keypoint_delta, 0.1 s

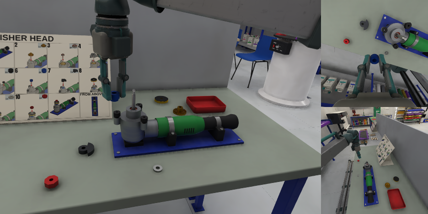R -93 198 476, 0 100 0, 79 0 61, 23. Base. Camera 403, 3 44 90, 100 -7 0

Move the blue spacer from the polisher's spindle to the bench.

R484551462503500502496500497 B500500500
